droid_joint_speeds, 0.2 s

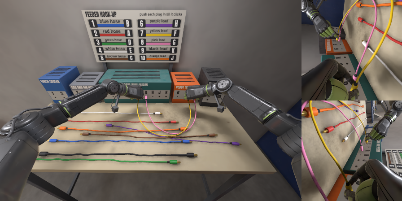R joints 75 43 -71 65 110 -49 -100, 677 -224 89, 67 4 -74, -7 100 0, 3, tips 16 35 124, 16 60 125, 6 45 63, -10 43 56, -22 42 51. L joints 78 31 -77 73 88 -40 -69, 674 86 90, 68 0 -74, 1 100 0, 3, tips 15 -35 124, 16 -60 125, 6 -45 63, -10 -43 56, -22 -42 50. Torso joints 393. Base. Camera 111 0 515, 79 1 -62, 1 -100 0

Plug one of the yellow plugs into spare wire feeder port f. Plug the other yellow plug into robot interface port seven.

[-0.12, -0.17, 0.10, -0.35, 0.11, -0.07, -0.38, 1.00, 0.000, 0.000, 0.000, 0.000, 0.000, 0.000, 0.000, 0.000, 0.000, 0.000, 0.000, 0.000, 0.000, 0.000, 0.000, -0.14, -0.12, 0.05, -0.29, 0.11, 0.07, -0.30, 1.00, 0.000, 0.000, 0.000, 0.000, 0.000, 0.000, 0.000, 0.000, 0.000, 0.000, 0.000, 0.000, 0.000, 0.000, 0.000, 0.000, 0.000, 0.000, 0.00]
